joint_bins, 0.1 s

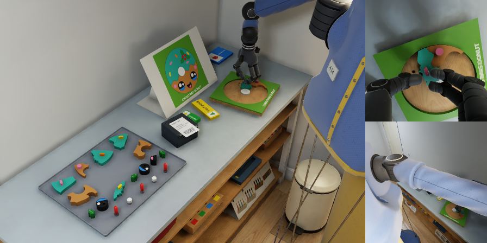R joints 96 128 -122 112 -67 -13 -45, 123 -790 54, -1 2 -100, -45 89 2, 13, tips 0 -19 159, 15 17 160, -15 16 160. Torso joints 859. Camera 851 949 1276, -18 -76 -63, -98 22 1

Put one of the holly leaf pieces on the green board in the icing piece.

126 126 134 134 123 129 136 22 128 128 128 128 128 128 128 128 128 126
